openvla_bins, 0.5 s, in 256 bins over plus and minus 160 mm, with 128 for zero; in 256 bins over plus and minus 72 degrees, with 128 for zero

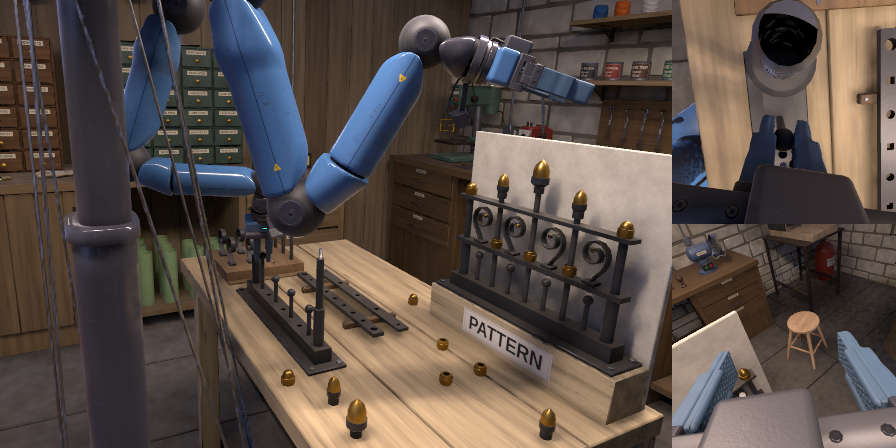R 340 -191 755, 94 34 -4, -13 25 -96, 94. L -196 86 1391, -11 83 55, 98 -2 22, 18. Base. Camera 573, 3 -97 -25

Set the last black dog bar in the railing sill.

128 128 128 128 128 128 255 128 138 130 128 128 128 0 128 128 128
